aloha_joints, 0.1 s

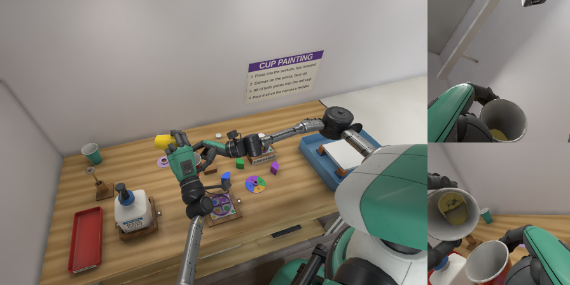R joints 101 33 -88 101 39 -41 127, 629 78 216, 23 84 -50, 97 -25 1, 53, tips 15 11 125, 23 80 126, 6 78 125, -10 43 55, -22 42 51. L joints 102 57 -94 111 -44 -41 119, 661 106 321, 92 -31 -23, -18 19 -96, 52, tips 15 -11 124, 24 -79 125, 6 -79 125, -10 -43 56, -22 -42 50. Torso joints 179. Base. Camera 220 387 848, 48 -49 -72, -73 -68 -3
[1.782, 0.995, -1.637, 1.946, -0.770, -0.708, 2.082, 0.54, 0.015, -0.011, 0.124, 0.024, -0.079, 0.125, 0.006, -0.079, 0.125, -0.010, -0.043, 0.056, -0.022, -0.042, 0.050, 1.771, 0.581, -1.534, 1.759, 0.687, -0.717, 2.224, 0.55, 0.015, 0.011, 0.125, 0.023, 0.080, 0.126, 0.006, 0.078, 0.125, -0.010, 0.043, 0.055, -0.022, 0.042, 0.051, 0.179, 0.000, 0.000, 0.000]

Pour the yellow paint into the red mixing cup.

[1.729, 0.991, -1.627, 1.920, -1.042, -0.729, 2.137, 0.39, 0.015, -0.020, 0.124, 0.023, -0.075, 0.125, 0.006, -0.074, 0.125, -0.010, -0.043, 0.056, -0.021, -0.042, 0.050, 1.771, 0.582, -1.534, 1.760, 0.687, -0.717, 2.224, 0.40, 0.016, 0.020, 0.124, 0.024, 0.076, 0.125, 0.006, 0.074, 0.125, -0.011, 0.044, 0.055, -0.021, 0.042, 0.051, 0.179, 0.000, 0.000, 0.000]
